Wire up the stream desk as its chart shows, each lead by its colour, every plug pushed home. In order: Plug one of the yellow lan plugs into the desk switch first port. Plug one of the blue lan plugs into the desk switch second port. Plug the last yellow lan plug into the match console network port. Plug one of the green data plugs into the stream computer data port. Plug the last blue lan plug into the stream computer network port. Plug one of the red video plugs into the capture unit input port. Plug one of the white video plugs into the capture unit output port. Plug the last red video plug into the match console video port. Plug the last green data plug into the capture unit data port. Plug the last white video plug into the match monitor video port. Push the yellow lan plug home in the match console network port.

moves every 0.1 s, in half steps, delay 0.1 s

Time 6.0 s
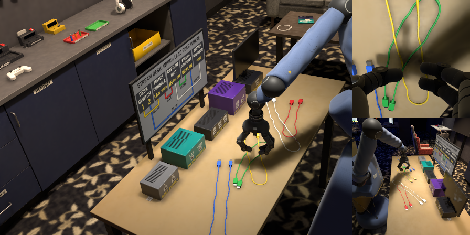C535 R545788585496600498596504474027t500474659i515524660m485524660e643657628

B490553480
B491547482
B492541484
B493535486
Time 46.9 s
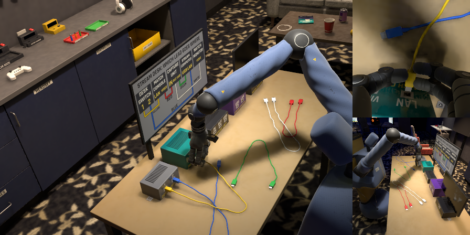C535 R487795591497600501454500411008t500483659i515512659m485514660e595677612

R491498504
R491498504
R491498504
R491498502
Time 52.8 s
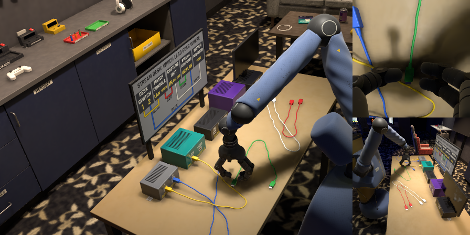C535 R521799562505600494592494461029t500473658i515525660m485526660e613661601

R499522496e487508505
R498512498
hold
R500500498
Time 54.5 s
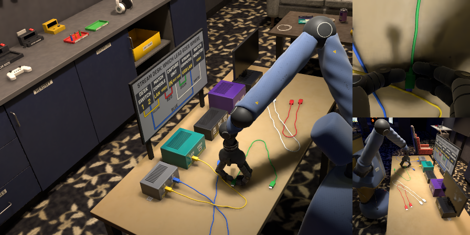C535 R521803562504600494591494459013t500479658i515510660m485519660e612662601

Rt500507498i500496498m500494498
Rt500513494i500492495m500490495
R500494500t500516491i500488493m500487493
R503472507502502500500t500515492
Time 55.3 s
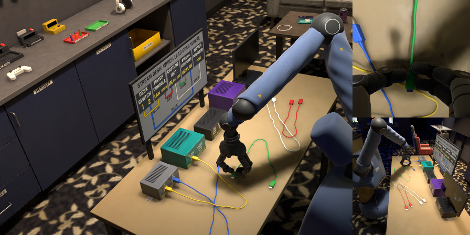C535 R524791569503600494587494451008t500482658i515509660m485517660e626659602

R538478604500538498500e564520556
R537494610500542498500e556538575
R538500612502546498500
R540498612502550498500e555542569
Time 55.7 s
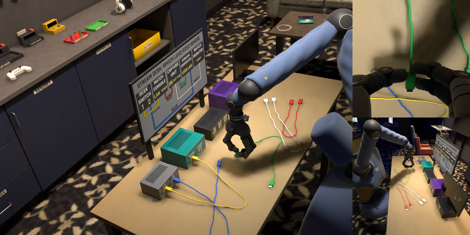C535 R531787590502600492571494430008t500482658i515509660m485517660e637663613

R541496609502550498500e553548568
R540500612503552496500
R538498612505554497500
R539498610504554499500e548548553
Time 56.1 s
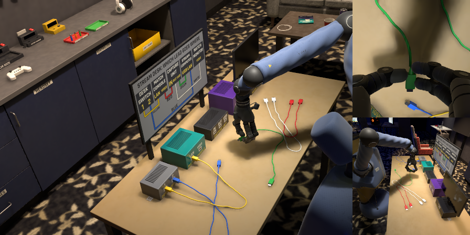C535 R541787615499600492540493408008t500482658i515509660m485517660e651672626

R539498610502552498500e546552552
R540500612502552498500e540536535
R538498612503550496500e534524521
R539496610502548498500e529522518
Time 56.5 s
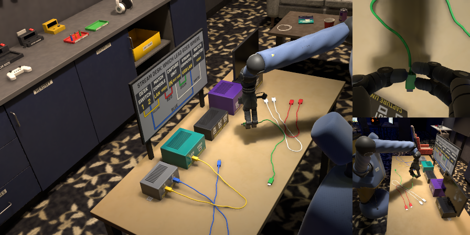C535 R550787640496600493500493400008t500482658i515509660m485517660e662681636

R536498612502544498500e525522517
R532502613502540498500e512522519
R520510610503536496500e496524520
R495522593504528499500i500487493m500486494e473524523
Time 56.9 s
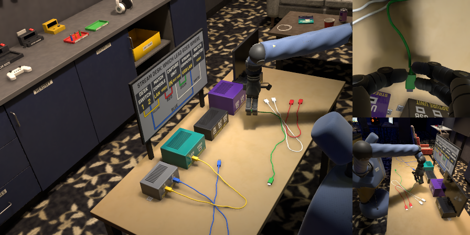C535 R559787668495600493464492407008t500482658i515509660m485517660e668687641

R473532572504522499500
R464530546
R468524524
R482510510
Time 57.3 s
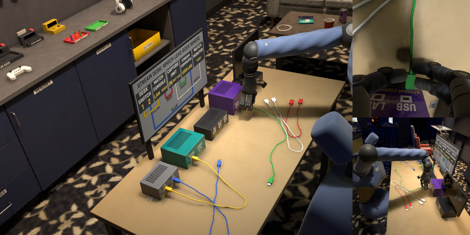C535 R555793682495600494452493413008t500482659i515509660m485516660e661691644

R494500501
hold
hold
R498498498
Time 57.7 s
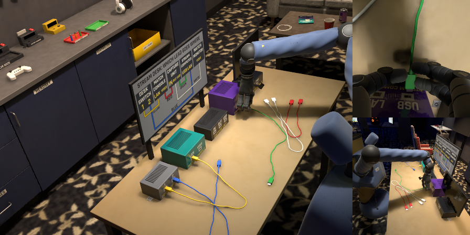C535 R553795684495600496452494413008t500482659i515509660m485516660e658692645

hold
R496498497500504500500
R492498500498508498500
R489498502497510495500
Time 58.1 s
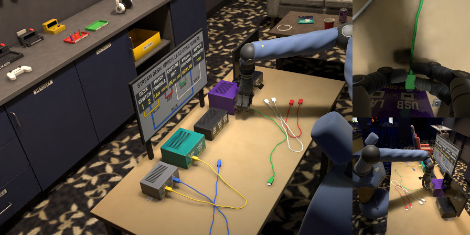C535 R552795684495600495449493414008t500482659i515509660m485516660e657692645

R489498502497510495500
R491500502496508497500
R491498502498506498500
R491498502
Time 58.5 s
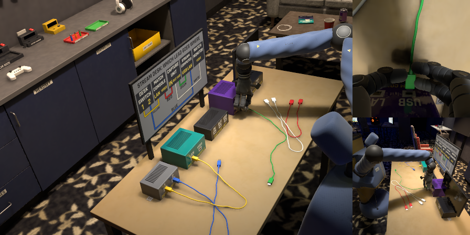C535 R550796685497600493444493417008t500482659i515509660m485516660e653692646

R489496502
R491496504
R491496504t500516491i500487493m500486493
R489498506
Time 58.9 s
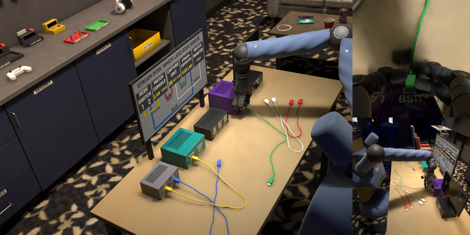C535 R548795686498600493444493418008t500482659i515509660m485516660e650693646

R487498505
R484496507
R486498507e482500498
R487498505
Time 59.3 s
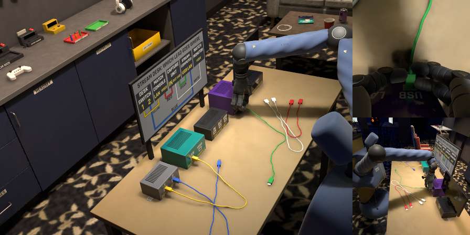C535 R547795687498600493444493418008t500482659i515509660m485516660e648692645

R498498498
hold
hold
hold
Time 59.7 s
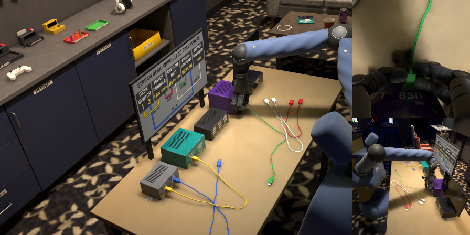C535 R547796687498600493444493418008t500482659i515509660m485516660e649692645

hold
hold
R500496498
hold
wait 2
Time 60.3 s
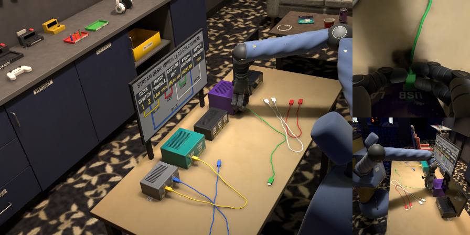C535 R547795687498600493444493418008t500482659i515509660m485516661e649692645

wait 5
Ri500488493m500487493
Rt500508495i500497496m500494496
R498498500t500497499i500510499m500504499
Rt500491501i500511499m500508499
Rt500490502i500515501m500508500
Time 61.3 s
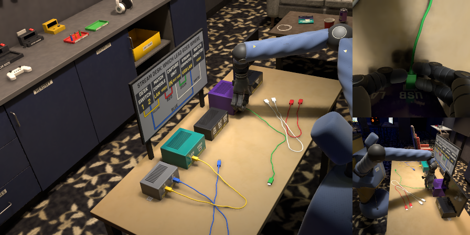C535 R547796687498600493444493418013t500481658i515513659m485519660e649692645

Rt500493500m500507500
Rt500498499i500506501
Ri500502500m500503500
Rt500501500m500501500
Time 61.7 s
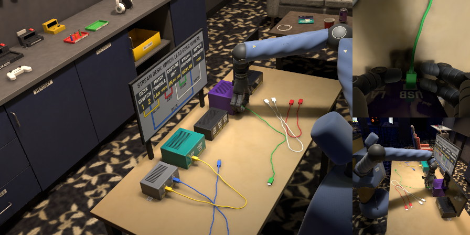C535 R547796687498600493444493418031t500473658i515525660m485528660e649692645

Rm500499500
Rm500498500
Rm500498500
R506488491m500498500
R521468476
R524454452500506500500
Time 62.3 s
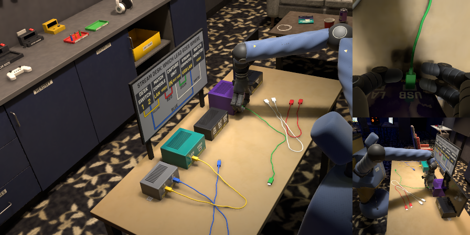C535 R549793685498600493444493418029t500473659i515525660m485525660e651691644

R508456424500516500500
R481470402500524500500e514490493
R459486393500532500500e496498499
R449496391500538502500e485508505
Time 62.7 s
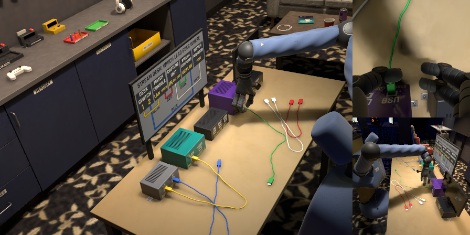C535 R547786669496600495433493426029t500473659i515525660m485525660e656688642

R447500391498542502500e480512508
R447498391497546504500e474510507
R445498389499550504500e466506505
R445498389501550504500e458506504
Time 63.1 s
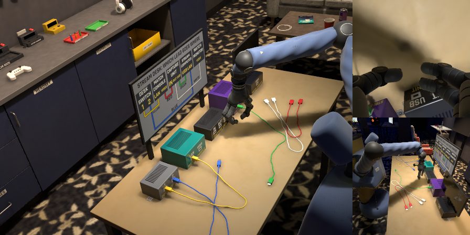C535 R536787646493600497412492453029t500473659i515525660m485525660e652688642

R445498389500550502500e449504500
R445498391500550502500e440500492
R445498391501548504500e435498487
R447500389501546504500e428498483
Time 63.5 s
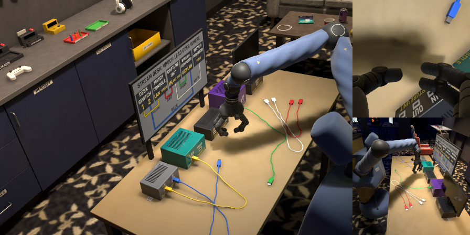C535 R522786619490600502401491494029t500473659i515525660m485525660e636687639

R447506391500542502500e421498480
R450514396500538502500e417500477
R456522407500530502500e424506480
R465526423500522502500e434510484
